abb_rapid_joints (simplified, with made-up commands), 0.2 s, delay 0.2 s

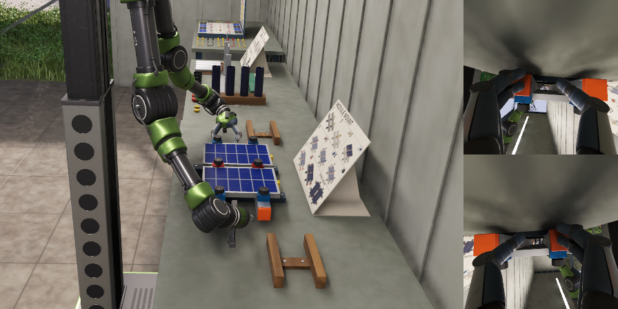R joints 52 4 51 65 -82 121, 348 -289 36, -2 82 -57, -100 -4 -1, 50, tips 0 -34 146, 12 33 146, -12 33 146. L joints 52 5 50 64 -82 121, 348 297 37, -2 -82 -57, 100 -3 1, 51, tips 0 35 146, 12 -33 146, -12 -33 146. Torso joints 837. Base. Camera 264 -1612 845, 5 91 -41, 100 -4 5
T_ROB_R: MoveAbsJ [51.6,4.3,51.0,64.8,-81.8,120.9], v10, fine, tool0;
T_ROB_R: g_MoveTo 50.5;
T_ROB_R: Set_thumb [0.0,-34.2,145.7];
T_ROB_R: Set_index [11.5,33.3,146.4];
T_ROB_R: Set_middle [-11.5,33.4,145.7];
T_ROB_L: MoveAbsJ [52.4,5.1,50.3,64.4,-82.4,120.7], v10, fine, tool0;
T_ROB_L: g_MoveTo 50.6;
T_ROB_L: Set_thumb [0.0,34.7,145.7];
T_ROB_L: Set_index [11.5,-32.8,146.4];
T_ROB_L: Set_middle [-11.5,-33.3,146.0];
Set_torso [837.0];
Set_base [0.0,0.0,0.0];

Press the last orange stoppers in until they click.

T_ROB_R: MoveAbsJ [54.1,4.0,52.2,64.3,-82.9,122.4], v50, fine, tool0;
T_ROB_R: g_MoveTo 73.4;
T_ROB_R: Set_thumb [0.0,-44.0,145.6];
T_ROB_R: Set_index [11.5,43.0,146.3];
T_ROB_R: Set_middle [-11.5,51.1,149.0];
T_ROB_L: MoveAbsJ [54.8,4.7,51.6,64.1,-83.4,122.2], v50, fine, tool0;
T_ROB_L: g_MoveTo 74.2;
T_ROB_L: Set_thumb [0.0,44.4,145.6];
T_ROB_L: Set_index [11.5,-43.4,146.3];
T_ROB_L: Set_middle [-11.5,-52.0,149.1];
Set_base [0.4,0.0,0.0];
